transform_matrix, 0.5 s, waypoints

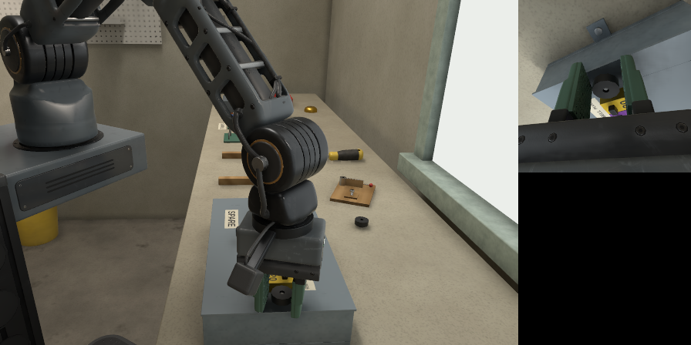R -19 -528 78, 0 0 -100, -32 95 0, 33. Base. Camera -383 -715 404, 80 48 -37, 52 -85 1
matrix: -0.949 -0.315 -0.001 -0.019 -0.315 0.949 0.002 -0.528 0.000 0.002 -1.000 0.078; gripper: 0.033
base: 0.000 0.000 0.000

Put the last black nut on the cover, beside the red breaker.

matrix: -0.698 -0.716 -0.001 0.034 -0.716 0.698 -0.002 -0.519 0.001 -0.001 -1.000 0.118; gripper: 0.048
